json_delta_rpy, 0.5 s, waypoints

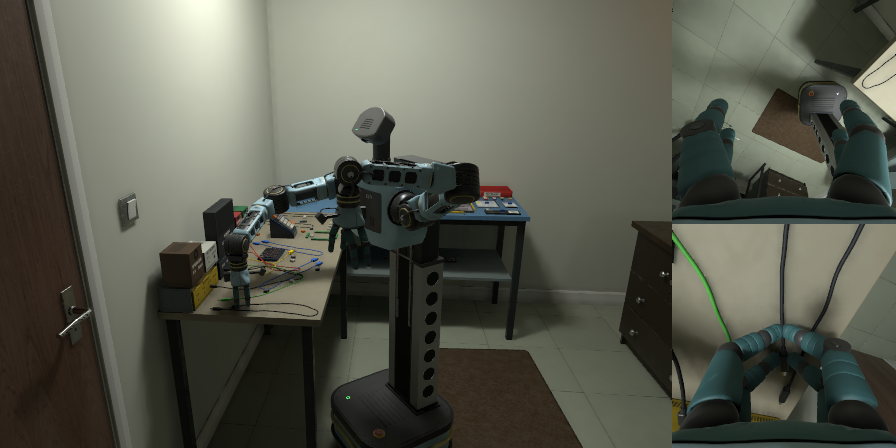R 567 -113 815, -1 1 -100, 26 96 1, 0, tips 19 -7 129, 19 5 129, -19 10 131, -19 -11 131. L 410 368 1136, 0 0 -100, -1 -100 0, 112, tips 19 66 131, 19 -66 131, -19 -66 131, -19 66 131. Base. Camera 977 1369 1600, -44 -84 -31, -88 47 -1

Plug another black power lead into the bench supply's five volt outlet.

{"right": {"position": {"x": 14.5, "y": -25.7, "z": 41.0}, "rotation": {"roll": -0.6, "pitch": -1.1, "yaw": -5.9}, "thumb": {"thumb_x": 0.0, "thumb_y": 28.1, "thumb_z": -20.0}, "index": {"index_x": 0.0, "index_y": -39.2, "index_z": -36.5}, "middle": {"middle_x": 0.0, "middle_y": -44.2, "middle_z": -38.5}, "ring": {"ring_x": 0.0, "ring_y": 44.0, "ring_z": -38.0}}, "left": {"position": {"x": 0.1, "y": 0.1, "z": -0.2}}, "base": {"forward": -0.1, "left": 0.0, "turn_left": 0.0}}
